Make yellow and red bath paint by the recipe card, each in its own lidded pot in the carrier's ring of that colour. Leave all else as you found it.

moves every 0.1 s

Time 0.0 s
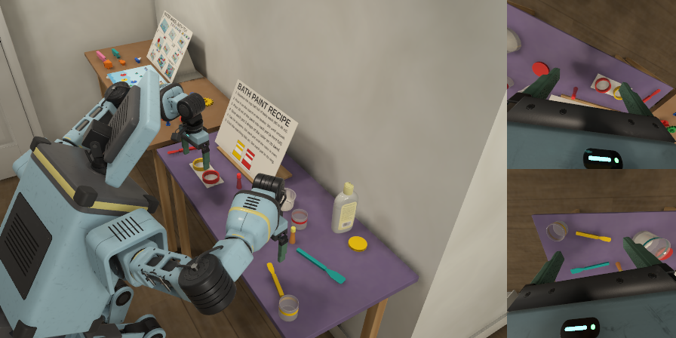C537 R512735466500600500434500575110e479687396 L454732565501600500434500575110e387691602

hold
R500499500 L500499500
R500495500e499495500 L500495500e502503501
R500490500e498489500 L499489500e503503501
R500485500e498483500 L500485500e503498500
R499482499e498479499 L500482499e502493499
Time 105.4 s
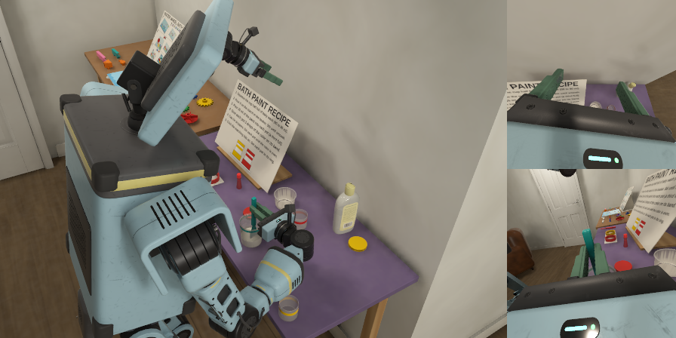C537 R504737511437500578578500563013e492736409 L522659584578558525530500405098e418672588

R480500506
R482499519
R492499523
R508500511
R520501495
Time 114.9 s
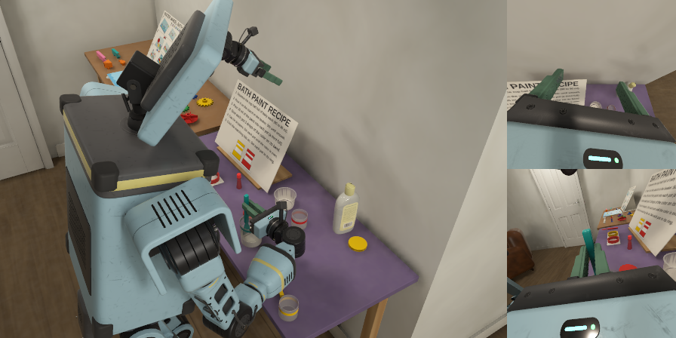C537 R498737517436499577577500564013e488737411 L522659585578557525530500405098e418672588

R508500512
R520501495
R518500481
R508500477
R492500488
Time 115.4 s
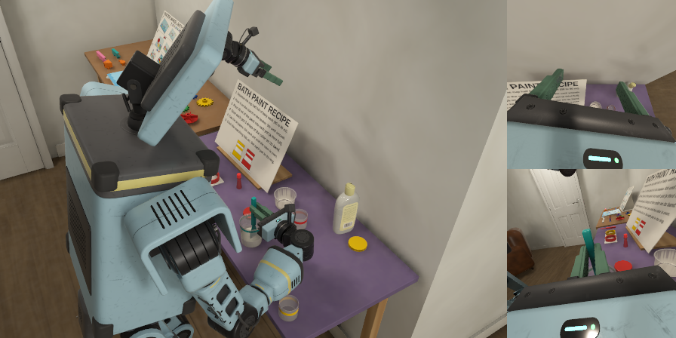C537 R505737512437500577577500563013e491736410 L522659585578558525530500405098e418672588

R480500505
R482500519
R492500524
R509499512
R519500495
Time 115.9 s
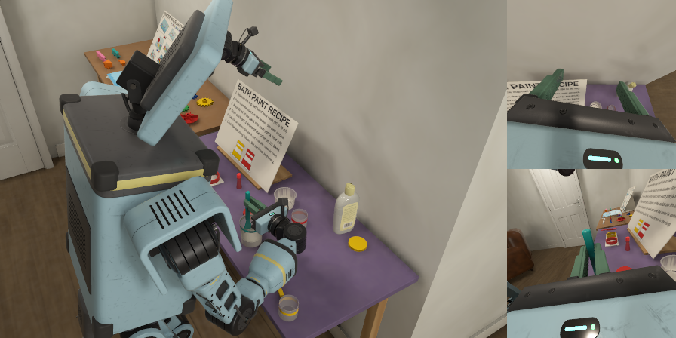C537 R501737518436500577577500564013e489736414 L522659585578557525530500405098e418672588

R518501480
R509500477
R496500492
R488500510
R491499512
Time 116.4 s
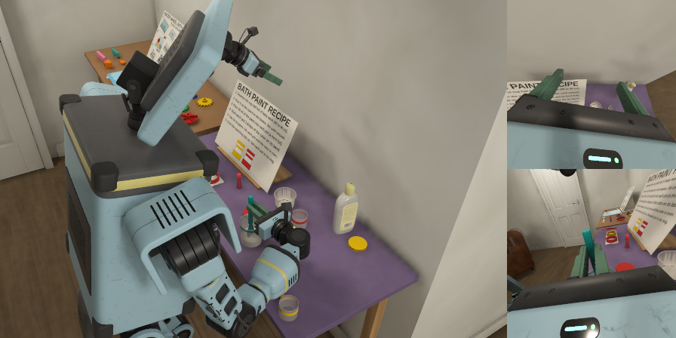C537 R502737515436499577577500564013e490737411 L522659585578558525530500405098e418672588

hold
hold
R500501499
hold
hold
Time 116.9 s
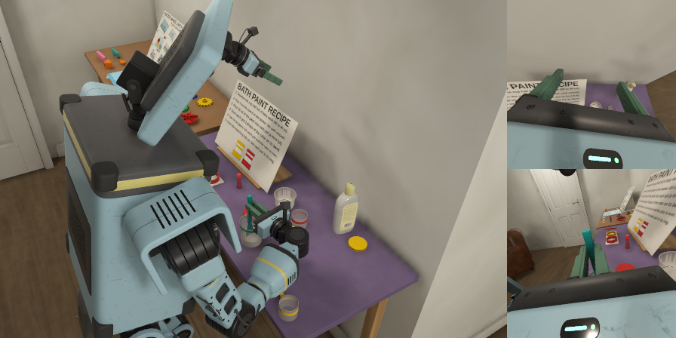C537 R501737515437500577577500563013e489736412 L522659585578558525530500405098e418672588

hold
hold
R500486500
R501472500
R501464500
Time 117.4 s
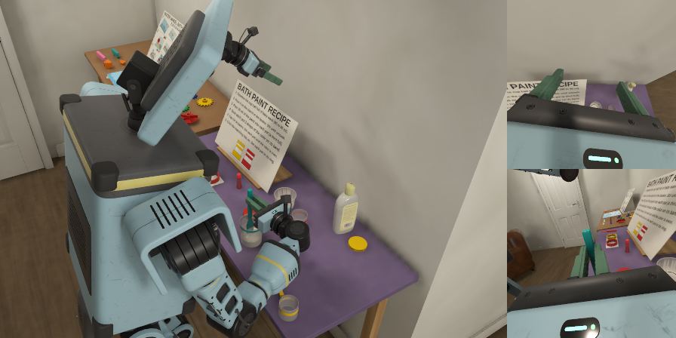C537 R502729515437500577577500563013e490736411 L522659585578557525530500405098e418672588

R500462500
R500461500
R502462500500500500500
R509468500497501497500
R516476499493501493500
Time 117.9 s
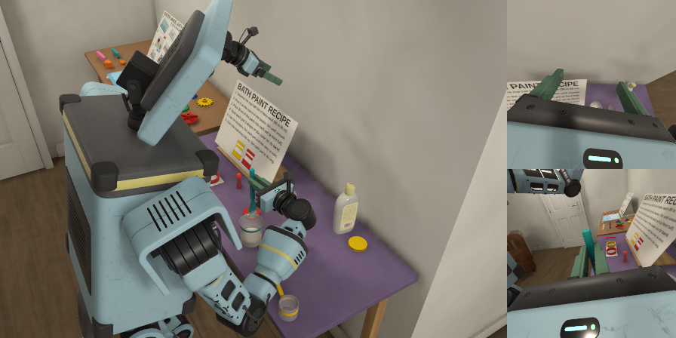C537 R504710515437505578578499563013e496735413 L522659585578557525530500405098e418672588

R522485498489501490500
R526494498487501489500
R526504497487501488500
R524513496488500487500
R522521495488500486500
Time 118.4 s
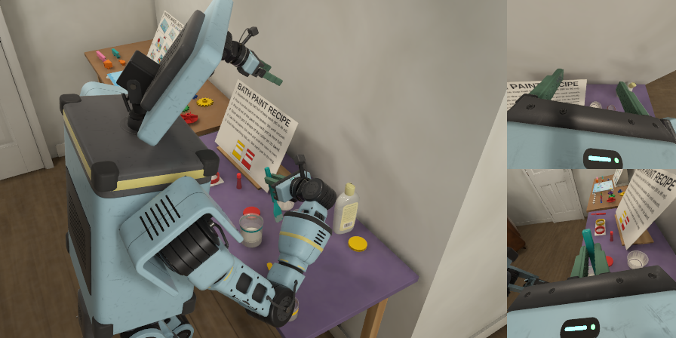C537 R517711513443536574578496563013e513727414 L522659585578558525530500405098e418672588

R521526494487500486500
R521530492486500487500
R522531491486500488500
R523532491486500489500
R523532490486499488500
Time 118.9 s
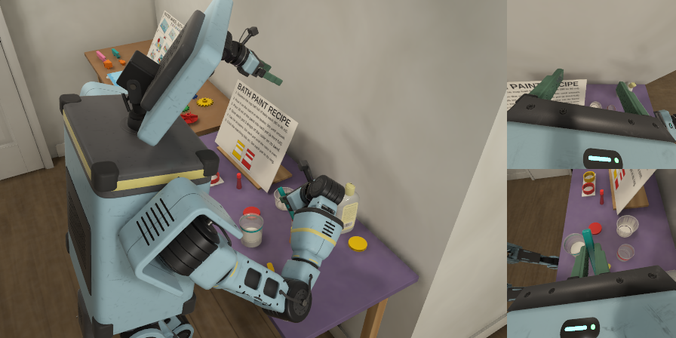C537 R529728509455566560577494564013e523720412 L522659585578558525530500405098e418672588

R520531490486499488500
R519531490485500488500
R517530490486499488500
R515529490486499489500
R512529491485499489500
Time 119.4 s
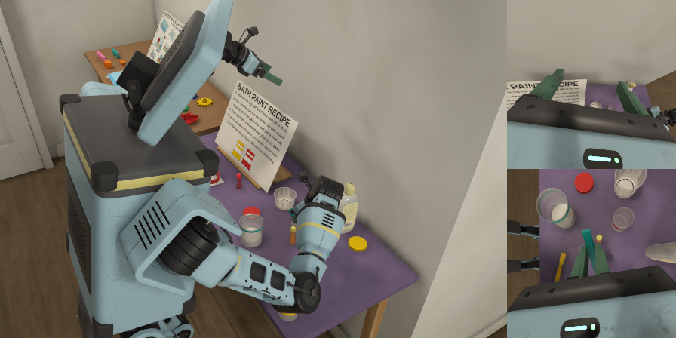C537 R538743504469586540575495566013e528716413 L522659585578558525530500405098e418672588

R511528491485499488500
R510527491486498488500
R510526491486498489500
R510526490486499489500
R510527491486499489500
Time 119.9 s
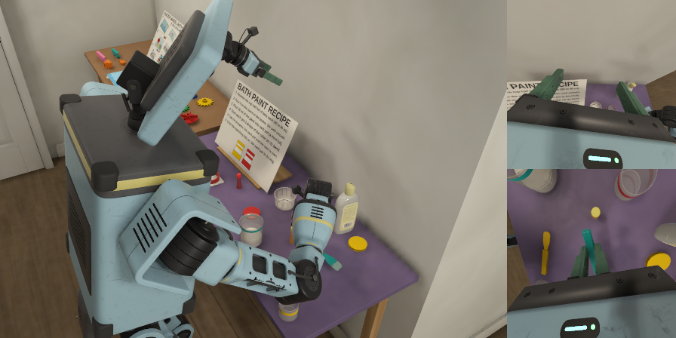C537 R544758499489598514572498569013e529713418 L522659585578558525530500405098e418672588

R508529492488499490500
R506530494491499492500
R502530497
R500528499499500499500
R500522500
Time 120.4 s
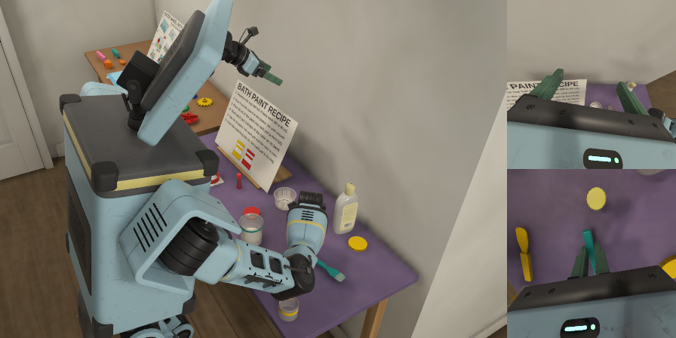C537 R546776497499600500571500570013e526714423 L522659585578558525530500405098e418672588

R500513500
R500506500
hold
hold
hold
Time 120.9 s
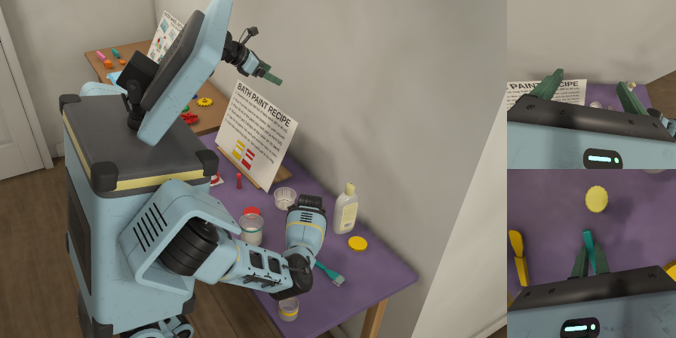C537 R547778497500600501571500570013e525715424 L522659585578557525530500405098e418672588

R500502500500500500518
hold
hold
hold
hold
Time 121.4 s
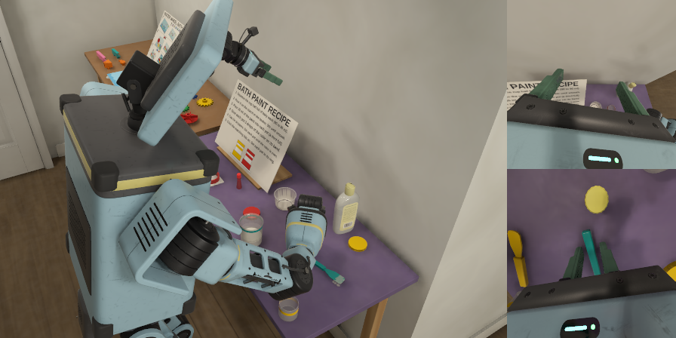C537 R547779497500600501571500570031e524715424 L522659585578558525530500405098e418672588

hold
R500486499500500500504 L498509495488494500512
R500472499 L497518490476488499500
R502463499500497500500e513490495 L497521488472486499500
R503462498500492499500e515488494 L496522488471485500500
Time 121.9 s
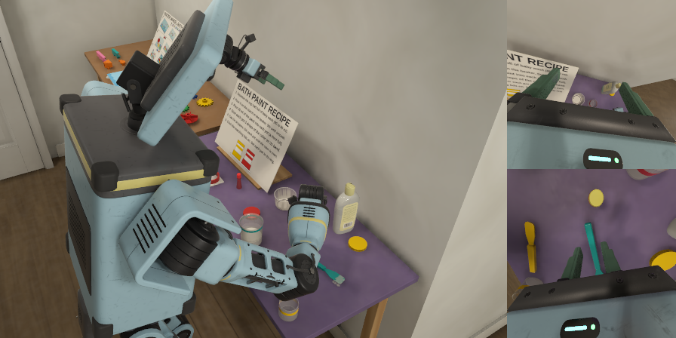C537 R547766496500600501569499573035e528713422 L521666581575564517546468417110e418675587

R508466494501482497500e516488489 L496522487471484501500
R511471491502472495500e517488483 L496522487471483502500
R513474489502468494500e518487480 L496522487472482503500
R513475489502467494500e517486479 L496522488473482505500
R514475489501466493500e517484480 L496522488474481507500
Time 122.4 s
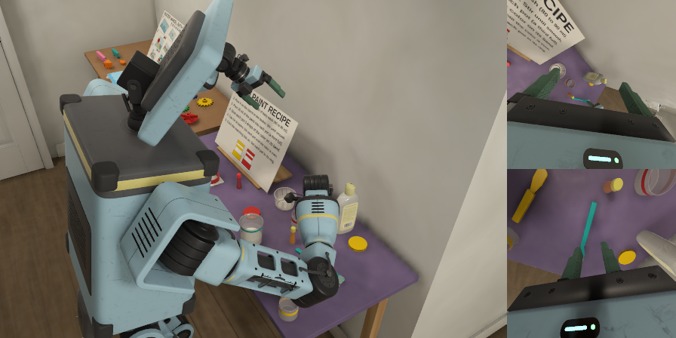C537 R553750491510599508520491598035e537706412 L518679574568573503569438464110e419682585

R514474489499466492500 L495521489476480508500
R514475488497467491500 L495522488476480508500
R514475488496468490500 L495521488476480508500
R513474488496469490500 L496521488476481508500
R513474489496469490500 L496520488476481508500
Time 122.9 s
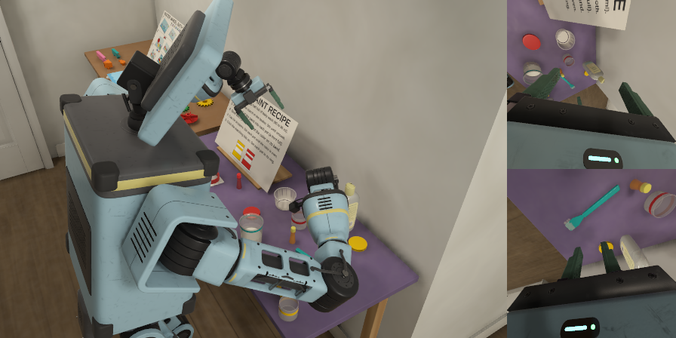C537 R561736484522597512458498591035e545696403 L516690567557582490581446521110e422689583

R513475489495468489500 L495521488476480509500
R513475489495468489500 L496521487476480509500
R513474489496468490500e510477479 L496521487477479510500
R513474489496468490500e508476478 L496520488477479511500
R513475489495468489500 L496521487478478512500
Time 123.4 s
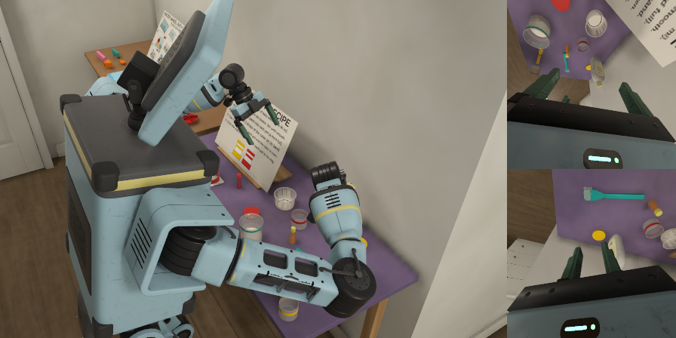C537 R568722478532592522415518549035e550684392 L514702560549583473569482570110e421696579

R513474490495468489500 L495521487479478513500
R513475489494468489500 L495522488480478515500
R513474489493469488500 L495521488481478516500e503514491
R513474488491471486500 L495521487482478517500e504514490
R513474488489472484500 L495521488483478518500
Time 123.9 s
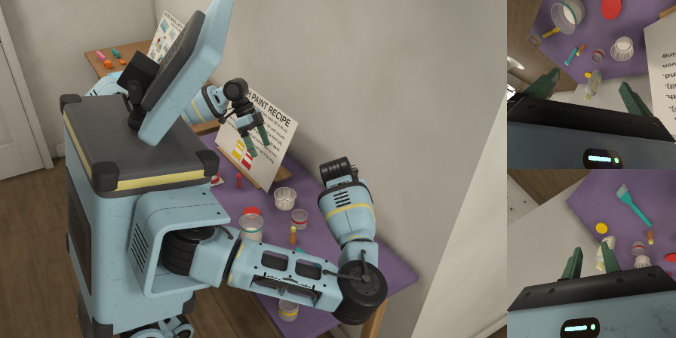C537 R575707472539587530410543491035e552674381 L511714553538584460532528590110e422704574

R513473488489473483500 L495520489484479519500
R513474488488473483500 L495521488485479520500
R514474488488473483500 L495520488486480520500
R514474489488474483500 L495519488485480520500
R513473489488473482500 L495519488485480521500
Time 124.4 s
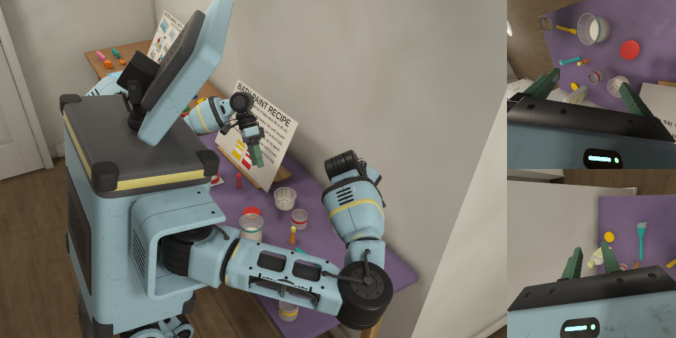C537 R582693466550579535447560441035e551664372 L508725547524582448480557580110e424709570

R512473489488473482500 L495519488485480521500
R512474489488473483500 L496518488486480521500
R512474489488473483500 L496519488486480521500
R512474489488474483500 L495519488487480522500
R512474489487474482500 L495519488488480523500
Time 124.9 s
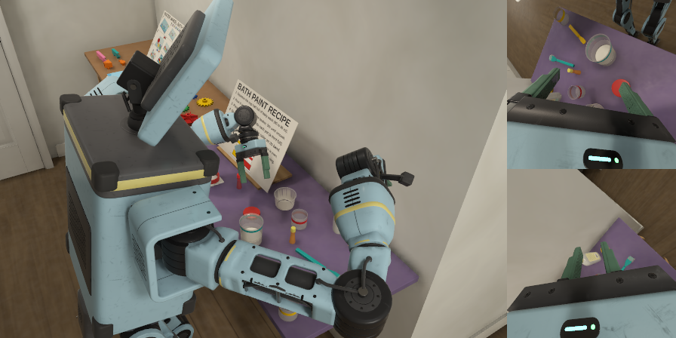C537 R588680460555571544499554416035e548658362 L506734541515574435435557550110e424715565

R512474488486475481500 L496520488489481525500e501505495
R513473488485476479500 L496520488490482526500e501501499
R513473488485478478500 L495519489492483527500e503502497
R513474489485479478500 L495519489493484527500e505504494
R511476490486480480500 L495518489493485526500
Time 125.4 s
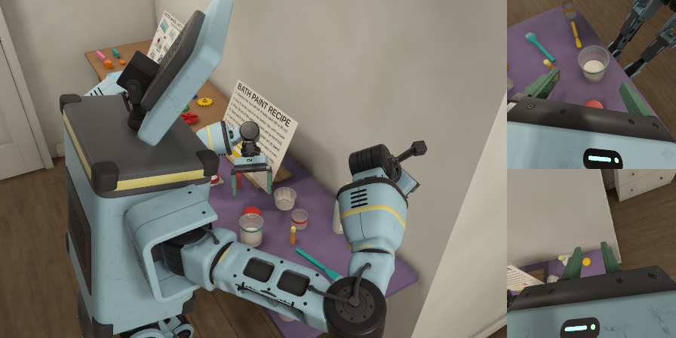C537 R595665454560561552552519417035e544653354 L503745534504566425403521514110e425717562

R509480491488484483500 L496515491494487523500
R506488495493491490500 L498509494496493514500
R502496498
hold
hold
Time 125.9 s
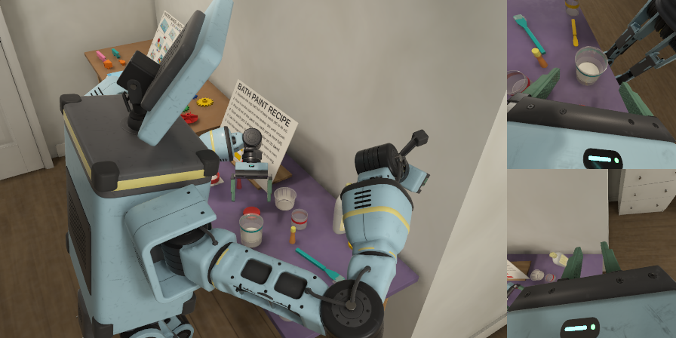C537 R597659451561557554566500425035e542652352 L502750531499561421400500501110e427718560

hold
L501510494
L502521486
L501526480
L500526477
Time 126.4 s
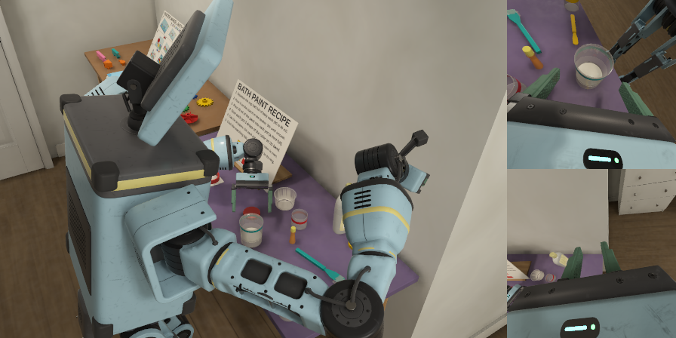C537 R597659451561557554566500425035e542652352 L503757526499561421400500501110e427721557

L500527476
L500527477
L500523480
L499518483
L500512488
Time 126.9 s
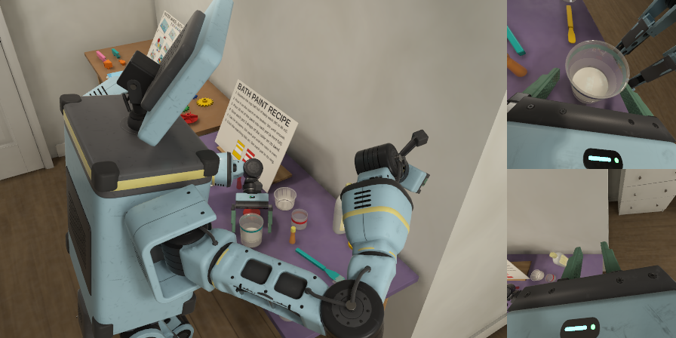C537 R597659451561557554566500425035e542652352 L503771514499561421400500502110e427726550

L500508493
L500504497
hold
hold
L500500500500500500469
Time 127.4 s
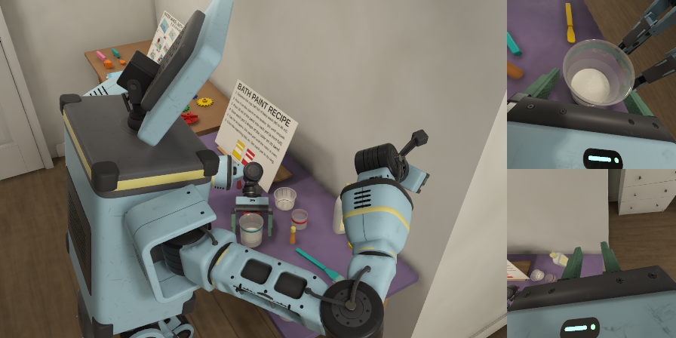C537 R597659451561557554566500425035e542652352 L503772512499561421400500501110e427727548

hold
hold
hold
hold
hold
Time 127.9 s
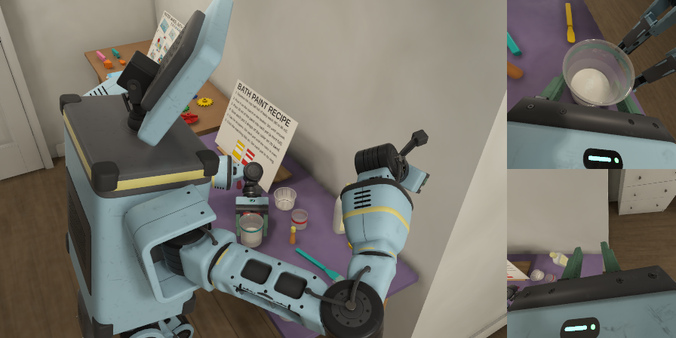C537 R597659451561557554566500425035e542652352 L503772512499561421400500502079e427727548

L500500500500499500497
hold
L500500500500500500497
hold
hold
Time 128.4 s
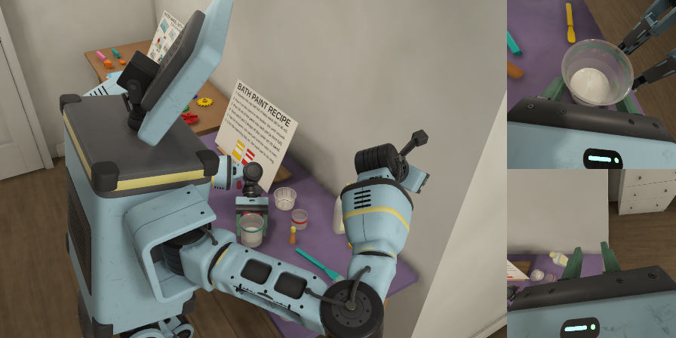C537 R597659451561557554566500425035e542652352 L503772512499561421400500501076e427727548

hold
hold
hold
L500486500
L501473499
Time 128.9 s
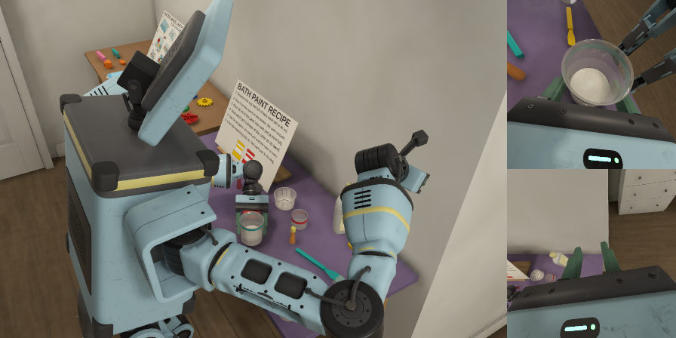C537 R597659451561557554566501425035e542652352 L503768512499562421400500501076e427726549

L505468494501500498500
L510472485502500495500
L520482472503500492500
L528493461503500489500
L531498457504500487500
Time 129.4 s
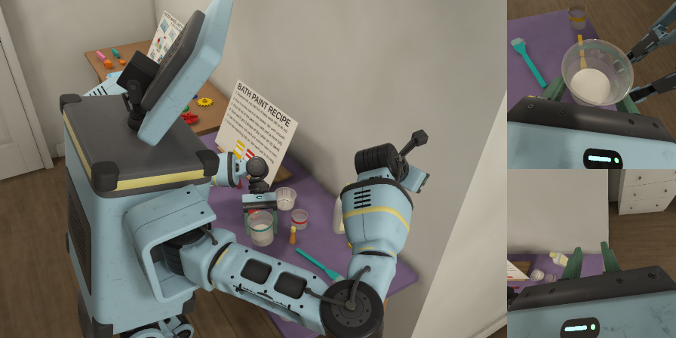C537 R597659451561557554566500425035e542652352 L513758499508565424401514501076e430727546

L531499458504500486500
L532499458504500487500
L532499457505500487500
L532498457505500486500
L531498457504500487500
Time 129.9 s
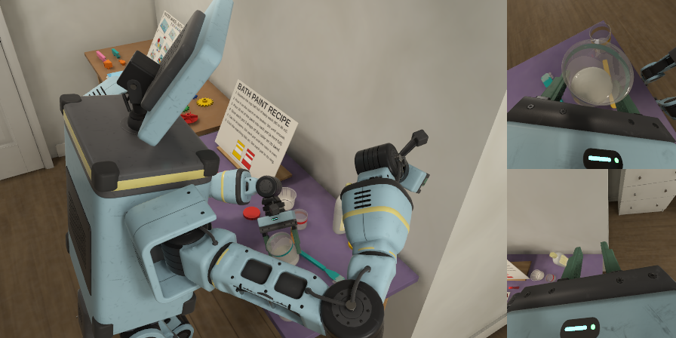C537 R597659451561557554566500425035e542652352 L531757475525567430408538504076e441729532

L531499458504500487500
L532498458505500486500
L531498458505499486500
L530498459504499487500
L525499467504500490500
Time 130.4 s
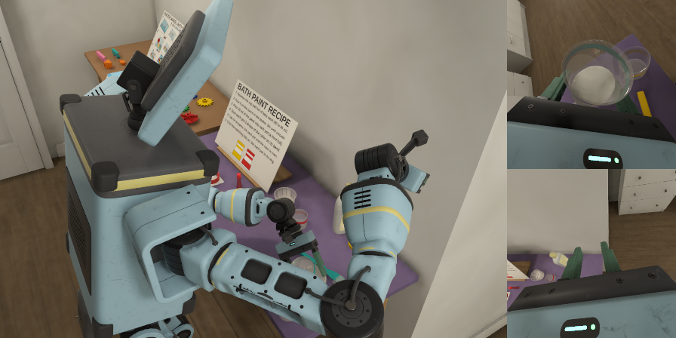C537 R597659451561557554566500425035e542652352 L547756452541565436419559508076e452728516

L519499476503500492500
L510500487
Le502499500
hold
hold
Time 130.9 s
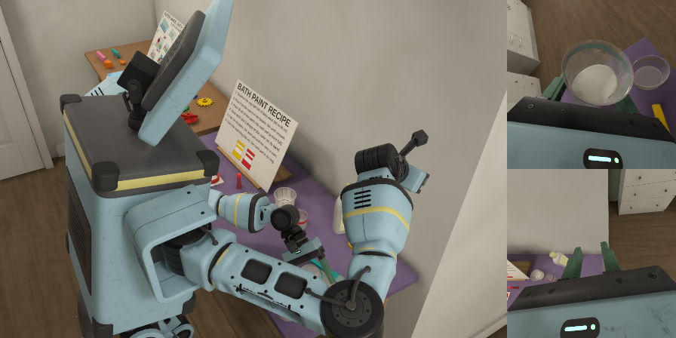C537 R597659451561557554566500425035e542652352 L551756447544564437423563509076e456726512

hold
hold
hold
hold
L496501498502500495500
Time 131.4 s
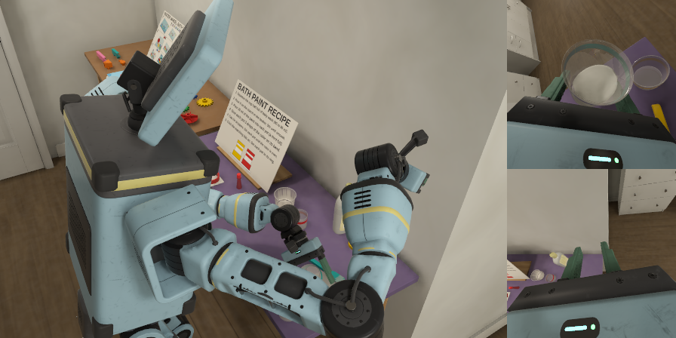C537 R597659451561557554566500425035e542652352 L551756447545564437423563509076e456726512

L492502496503500490500
L490503496503500489500
L492502496503500490500
L495503497504500490500
L498503499504500489500
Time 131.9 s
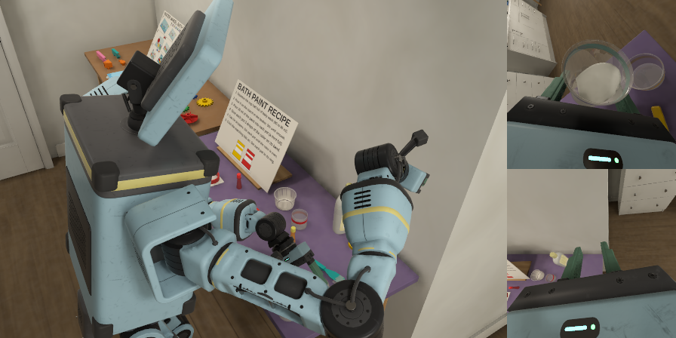C537 R597659451561557554566501425035e542652352 L547758445557558442437577514076e447731512

L499503500503500491500
L500501500502500494500
L500500500501500495500
L500500500501500496500
L500500500
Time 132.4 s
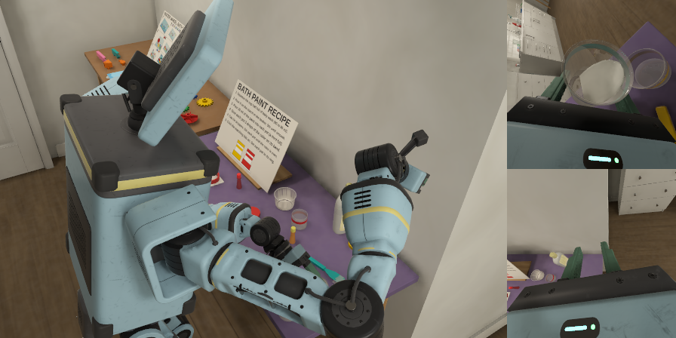C537 R597659451561557554566500425035e542652352 L547759445563553443446582517076e444733512

hold
hold
hold
L500500500500500498500
L500500500501500497500
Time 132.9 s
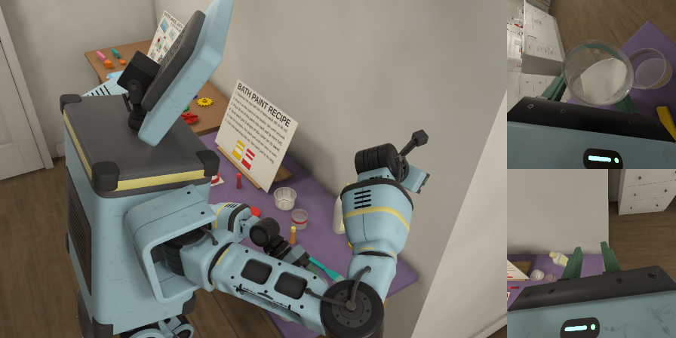C537 R597659451561557554566500425035e542652352 L547759445564553444447583517076e443733512

L500500500501500498500
hold
hold
hold
hold
